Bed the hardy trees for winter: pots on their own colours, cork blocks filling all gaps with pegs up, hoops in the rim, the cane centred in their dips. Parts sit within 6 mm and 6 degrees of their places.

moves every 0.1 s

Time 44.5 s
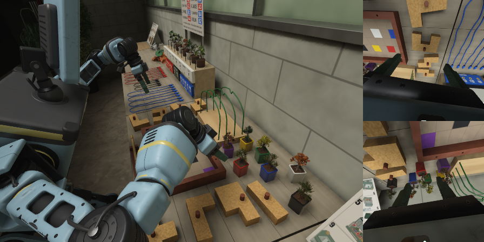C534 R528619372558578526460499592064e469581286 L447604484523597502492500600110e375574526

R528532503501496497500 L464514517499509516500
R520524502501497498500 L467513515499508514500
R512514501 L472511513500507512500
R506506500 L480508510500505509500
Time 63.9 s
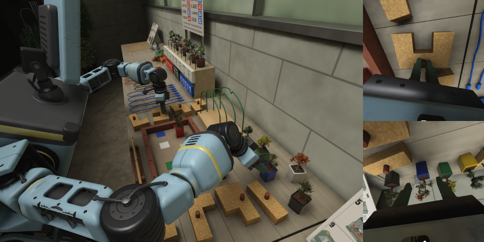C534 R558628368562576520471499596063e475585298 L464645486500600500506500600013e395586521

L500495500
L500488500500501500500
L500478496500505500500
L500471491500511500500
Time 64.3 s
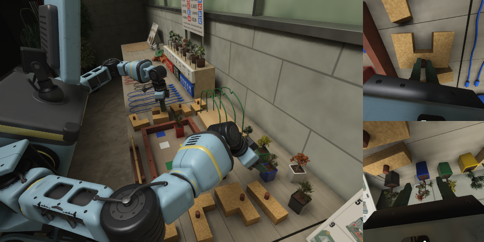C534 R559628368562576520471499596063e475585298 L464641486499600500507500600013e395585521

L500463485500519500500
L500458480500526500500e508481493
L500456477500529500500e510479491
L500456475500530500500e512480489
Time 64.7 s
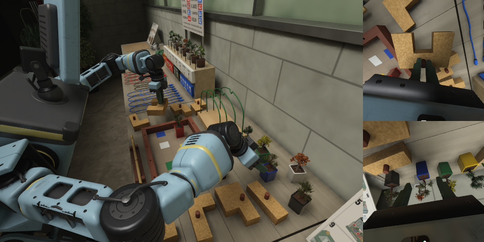C534 R559628368562576520471499596063e475584298 L464622477500600500543500590013e398577518

L500462471500530500500e515483487
R500499500 L500467465500531500500e517484485
L500477458500532500500e520487483
L500486454500531500500e523490480
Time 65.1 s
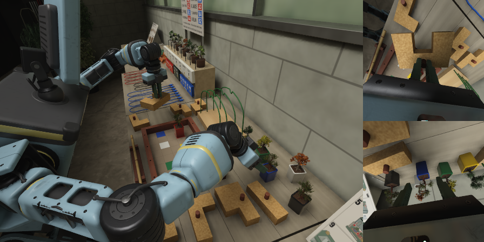C534 R558628368562576519471499596063e475585298 L463608463500600501579500561013e405570511

L501494451500530500500e524494479
L501499450500529500500e525496477
L500500453500527500500
L500500459500523500500
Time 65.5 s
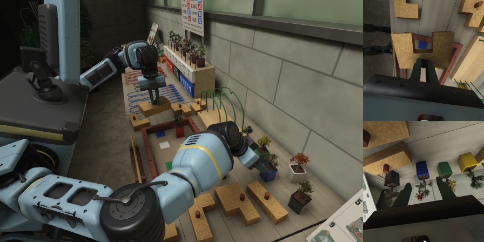C534 R558628368562576520471499596063e475584298 L463607442500600501598500521013e416568501

L500500471499517500500
L500500482499510500500
L500500492500505500500
hold
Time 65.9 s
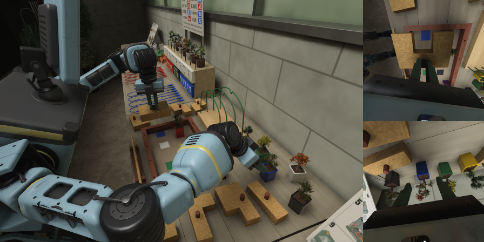C534 R558628368562576519471499596063e475585298 L463607433500600500600500504013e421568495

hold
hold
L499505500500499499500
L499512500
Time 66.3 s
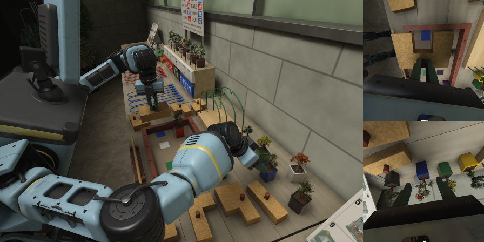C534 R558628368562576520471499596063e475585298 L463608432501600501600499504013e421568496

L499520501
L500525501e500510504
L500528500
L500528500
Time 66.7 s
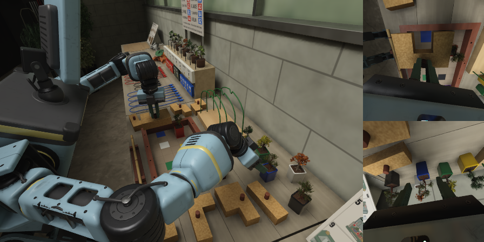C534 R558628368562576520471499596063e475585298 L462620433500600501600499504013e421573497

L500528500
L501527500
L502522501
L504516501
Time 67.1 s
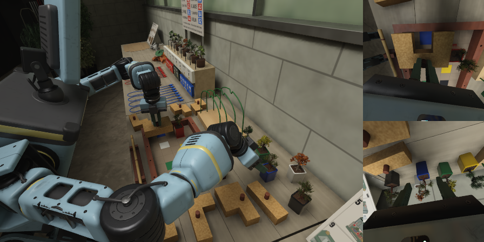C534 R558628368562576520471499596063e475585298 L463630433501600501600499504013e422579498

L506509502
L507503503
L505500502
hold
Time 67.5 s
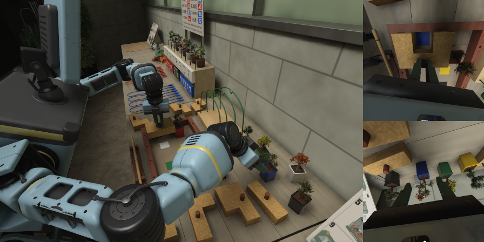C534 R558628368562576520471499596063e475585298 L465632433501600501600499504013e422581498

hold
L500499500
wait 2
L500501500
L500503499e499498501
L500505499
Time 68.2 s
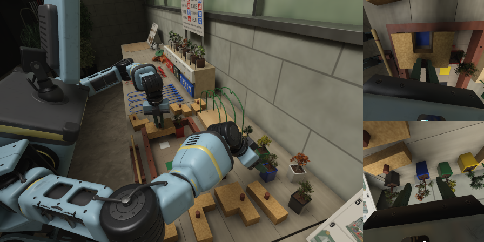C534 R558628368562576520471499596063e475585298 L465633433501600501600499504013e422581498

L500504500
L500505500
L500505500
L500505500
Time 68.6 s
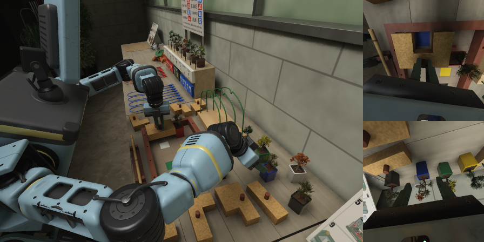C534 R558628368562576520471499596063e475585298 L465635433501600501600499504013e422582498

L500505500
L500505500
L500505500
L500505500
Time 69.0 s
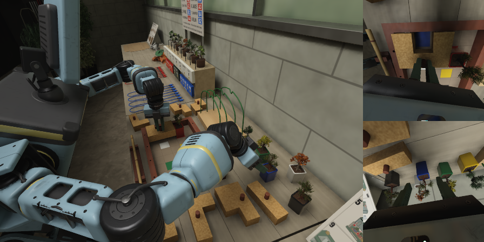C534 R558628368562576520471499596063e475585298 L465637433500600501600499504013e423583498

L500505500
L500505500
L500505500
L500505500
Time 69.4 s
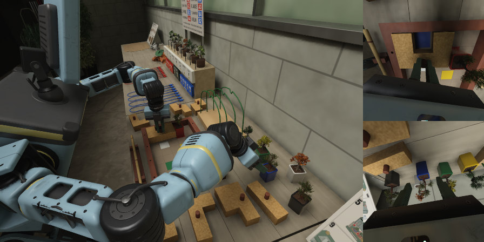C534 R558628368562576520471499596063e475585298 L465639433501600501600499504013e423584498

L500505500
L500505500
L500504500
L500502500
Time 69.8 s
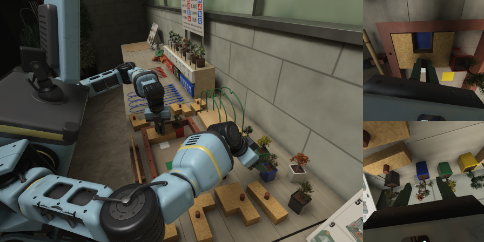C534 R558628368562576520471499596063e475585298 L465641433501600500600499504013e423586498

hold
L500501500500500500510
hold
L500500500
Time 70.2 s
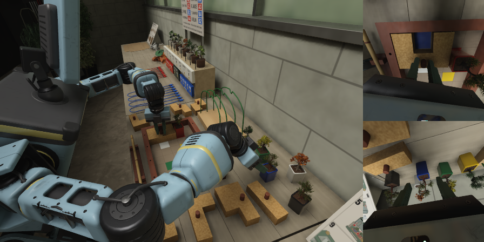C534 R558628368562576520471499596063e475585298 L465642433501600500600499504023e423586498

hold
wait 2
R503504501 L500494500
R506508501 L499488501500499500500
R510513502500501500500 L496481507500496500500
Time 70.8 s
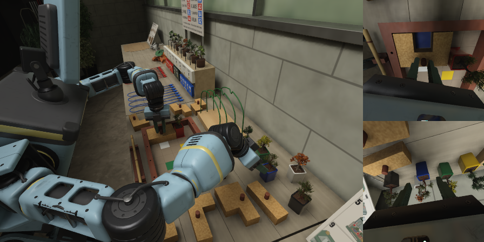C534 R560630368562576520471499596063e475585299 L465639433501600501600499504023e422585498

R513515503 L492477514500491500500e489486510
R512515504 L485479526500482500500e479487521
R511514504 L478483536499475500500e469491528
R510514504 L475485541499473501500e463494531
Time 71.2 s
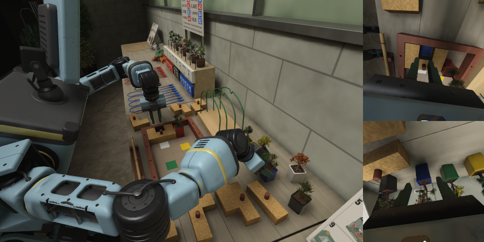C534 R565636369562576519472499596063e477589304 L460630444501600500596499529023e414580507

R510512504 L475485542500472501500e462494528
R509511502 L475485542500472501500e460493525
R507508502 L476485541500472501500
R503506501 L475486541500472501500
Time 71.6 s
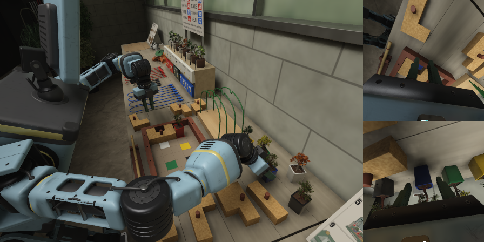C534 R569641370562576519472499596063e478591308 L450624460500600500579500562023e396577519

R501502501500500500460 L475485541500472500500
R500500500500500500460 L475485542500472500500
R500499500500500500460 L476485542500472501500
R500500500500500500460 L476486541500472501500
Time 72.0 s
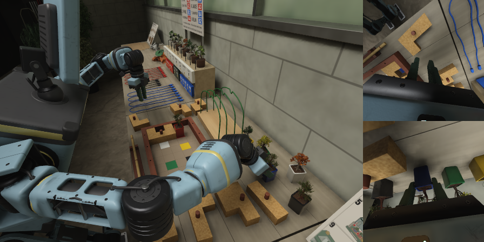C534 R569642371562576519472499596042e478592309 L439617481500600500541500591023e378578526

R501500500500500500490 L476486540500473501500
R500500500500500500490 L477486538500475501500e466501504
R500500500500500500490 L480488533500478501500
L486492524500484500500
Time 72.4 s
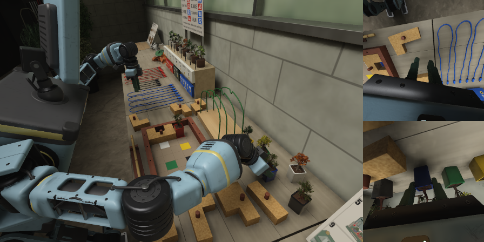C534 R569642371562576519471499596041e478592309 L430611497500600499504501600023e362580529

L492496514500490500500
L497498507
L499499502
hold
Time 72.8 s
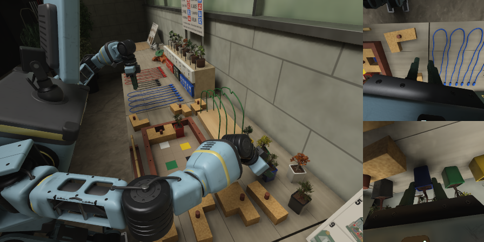C534 R569642371562576519471499596041e478592309 L427610501500600499495501600023e359581529

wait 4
L501500500
hold
hold
hold
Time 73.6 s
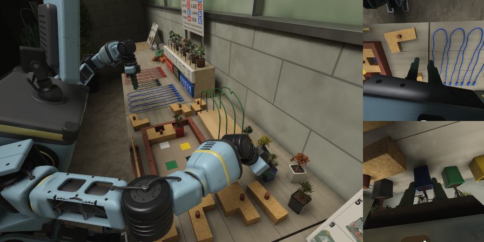C534 R569642371562576519471499596041e478592309 L428610501500600499496501600023e360581529

R500494500
R500486500
R497477502
R494470504
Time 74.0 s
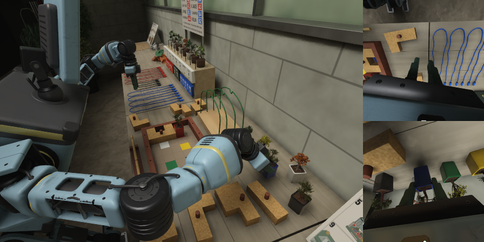C534 R568635371562576519472499596041e478589308 L428610501500600499496501600023e360581529

R490460507
R487454509
R485451510
R485450510
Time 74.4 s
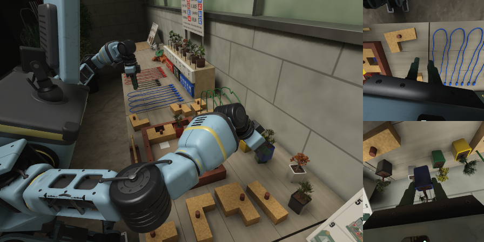C534 R564618374562576519471499596041e477581307 L428610501500600499496501600023e360581529

R484451511
R481454513
R474461517
R467469521
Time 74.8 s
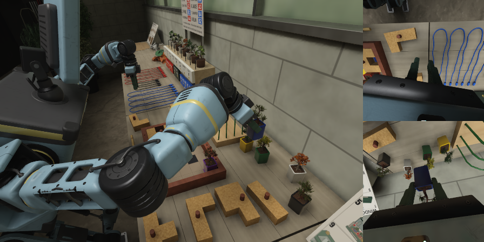C534 R553597382562576519471499596041e476571309 L428610501500600499496501600023e360581529

R462481524
R459491527e497486507
R457497528
R456499528
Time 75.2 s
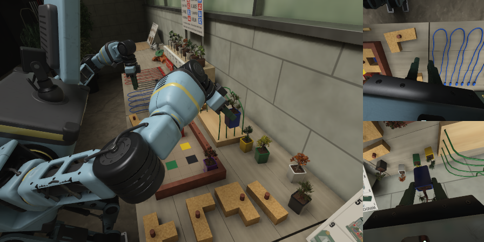C534 R535593394562576519471499596041e475565312 L428610501500600499496501600023e360581529

R456500528
R456500528
R456499528
R456499528
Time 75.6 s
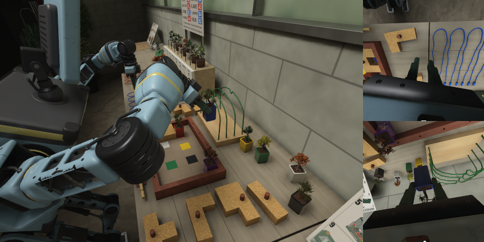C534 R516593406562576519471499596041e474562319 L428610501500600499496501600023e360581529

R456500528
R456500528e495488527
R456500528e493487530
R456500528e492489533
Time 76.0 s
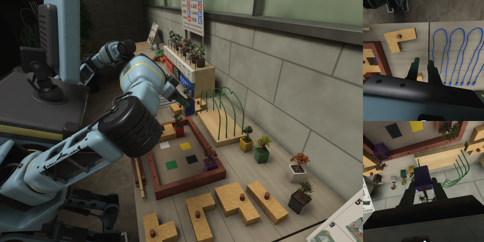C534 R497593419562576519471499596041e472557331 L428610501500600499496501600023e360581529

R456500528e491490533
R457501527
R458508527
R460517526
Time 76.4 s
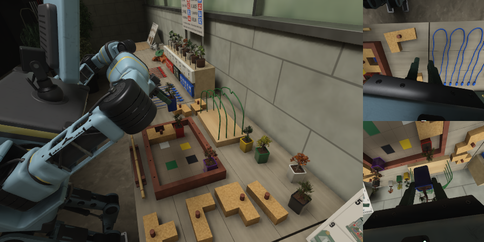C534 R481594430562576519471499596041e468554346 L428610501500600499496501600023e360581529

R465527522
R471537518
R477543514
R481546512500499500500
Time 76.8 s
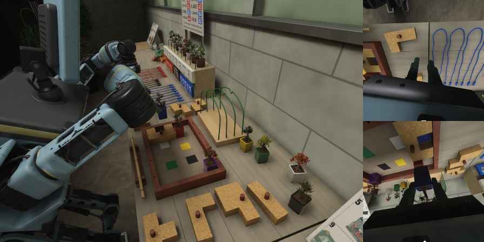C534 R467612439562576519471499596041e466559359 L428610501500600499496501600023e360581529

R483543510
R484538509
R489528506
R493517504
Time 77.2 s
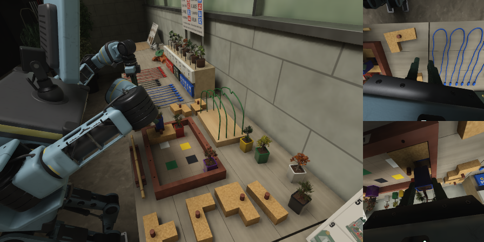C534 R462626443562576520471499596041e465567367 L428610501500600499496501600023e360581529

R497507502
hold
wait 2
R500502501
R499504502
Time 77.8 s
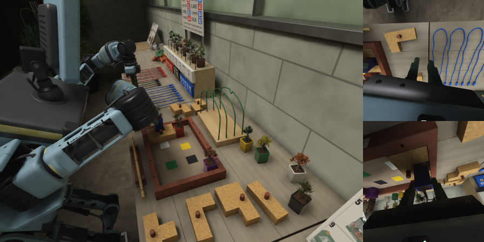C534 R461628443562576520471499596041e465568368 L428610501500600499496501600023e360581529

R499505502
R500504501
R500504500
R500505500
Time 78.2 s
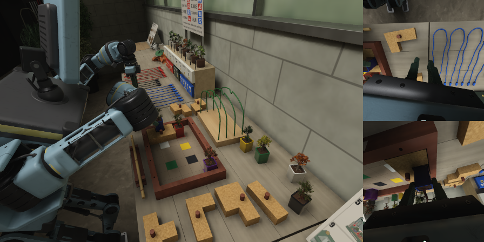C534 R461630444562576520471499596041e465569369 L428610501500600499496501600023e360581529

R500505500
R500505500
R499505500
R499505500
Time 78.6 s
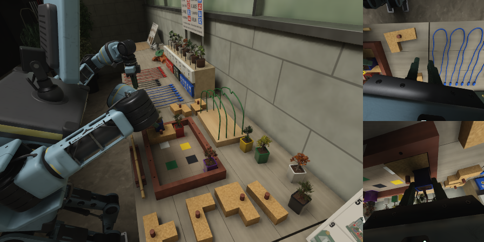C534 R461633444562576520471499596041e465570370 L428610501500600499496501600023e360581529

R500504500
R500504500
R500505500
R500505500
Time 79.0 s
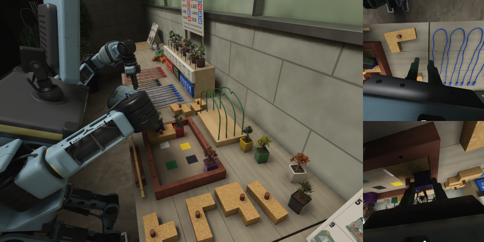C534 R461635444562576520471499596041e465572370 L428610501500600499496501600023e360581529

R500505500
R500505500
R500504499
R500504499
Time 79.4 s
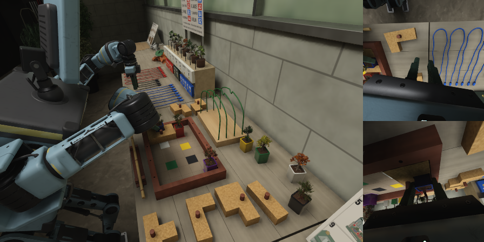C534 R461637444562576520471499596041e465573370 L428610501500600499496501600023e360581529

R500504500
R499504501
hold
R500501500500500500510
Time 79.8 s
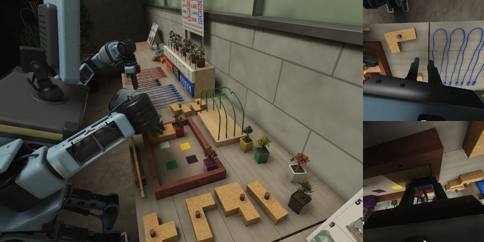C534 R461639444562576520471499596041e465574371 L428610501500600499496501600023e360581529

R500500499500500500509
hold
R500500500
hold
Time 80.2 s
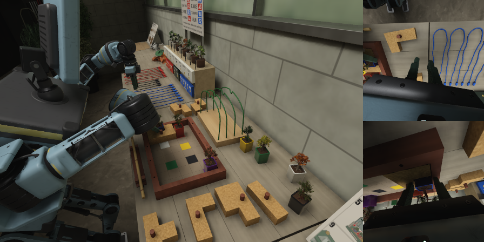C534 R461639444562576520471499596050e465574371 L428610501500600499496501600023e360581529

hold
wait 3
Re504514499
Re508525497
R500500500e508530496
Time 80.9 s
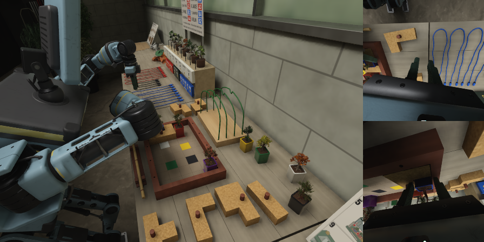C534 R461639444561576519471499596050e467579370 L427610501500600499495501600023e360581529

Re506530497
Re504531498
Re502532499
R498496500
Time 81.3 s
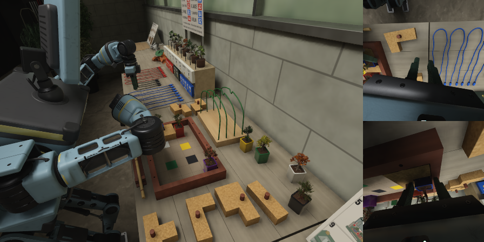C534 R461639444561577519471499596050e469593369 L428610501500600499496501600023e360581529

R494492498e498493503
R487484496e496474505
R482477494e494464505
R484469492499507501500e489455507 Le499499500
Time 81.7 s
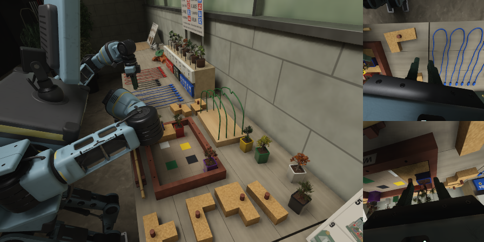C534 R455631442562576519472499596050e468584370 L428610501500600499495501600023e360581529

R489462490499518504500e486460509 L500500499
R495463485499526506500e489481509
R501471476499530506500e495488502
R505482466500532506500e501483491
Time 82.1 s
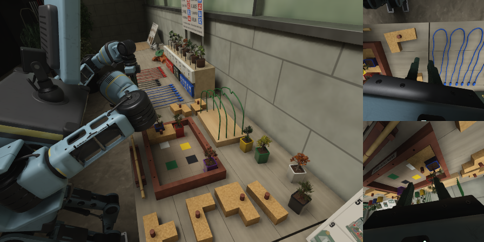C534 R453617434558582495511499599050e463573373 L428610501500600499495501600023e360581529

R507491458501533506483e504474481
R508497452501533506500e506469472 L500500500
R508500450502533506500e506467465
R507501449503532506500e505467460
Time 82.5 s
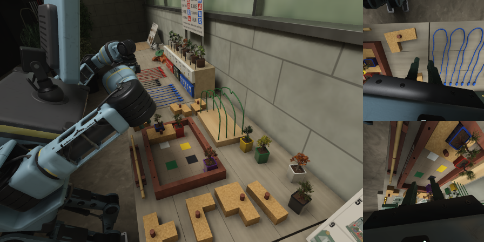C534 R456615413542587473557499582033e465560362 L428610501500600499496501600023e360581529

R507501449504532506500e507476457
R507501450504533505500e511488454
R507501451505533505500
R507501452505532504500
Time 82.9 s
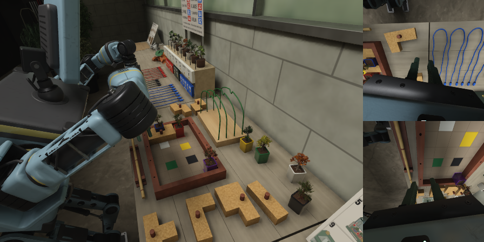C534 R458616392519592465589499546033e469553342 L428610501500600499496501600023e360581529

R506501452505532503500
R506501453506533502500
R507501454506532501500e499503439
R507500454506532501500e496509438
